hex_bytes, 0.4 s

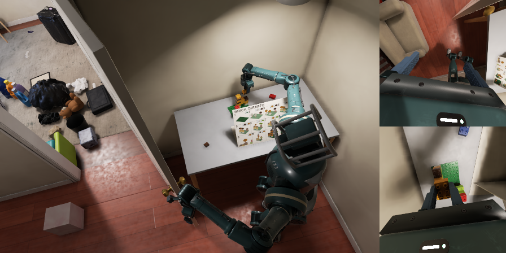R 217 1426 1241, 1 100 -1, 36 -1 -93, 30. L -145 1134 311, 0 100 0, 32 0 95, 110. Base. Camera 1625, -12 82 55, 99 14 0

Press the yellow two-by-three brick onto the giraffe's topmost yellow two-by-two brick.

5A770D8768097F184AFFA800800800800800800000800800800
